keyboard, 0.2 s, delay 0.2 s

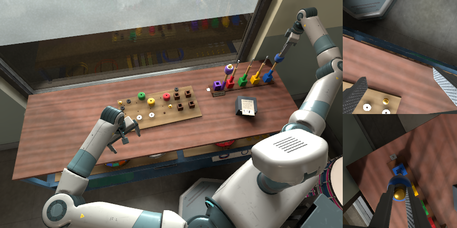R 685 906 943, 0 100 1, -43 1 -90, 22. L -230 924 363, 0 100 0, -77 0 -63, 128. Base. Camera 1176, -1 87 49, 100 1 0

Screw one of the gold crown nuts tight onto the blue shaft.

R> e5 z10
